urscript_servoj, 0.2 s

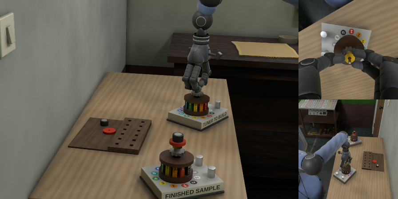R joints 118 41 -114 122 -75 15 111, 645 -197 131, 0 0 -100, 53 85 0, 16, tips 0 -19 158, 15 20 160, -15 19 160. Torso joints 565. Base. Camera 789 1602 718, 2 -94 -33, -100 -3 4
servoj([2.0548, 0.7171, -1.9816, 2.1272, -1.3166, 0.2612, 1.9306])
rq_move(228)
set_thumb([0.000, -0.019, 0.158])
set_index([0.015, 0.020, 0.160])
set_middle([-0.015, 0.019, 0.160])
set_torso([0.565])
set_base([0.000, 0.000, 0.0000])

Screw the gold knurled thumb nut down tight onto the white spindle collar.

servoj([2.0427, 0.7265, -1.9617, 2.1363, -1.3292, 0.2494, 2.3504])
rq_move(253)
set_thumb([0.000, -0.014, 0.155])
set_index([0.015, 0.013, 0.157])
set_middle([-0.015, 0.012, 0.157])
set_base([0.000, 0.000, -0.0001])
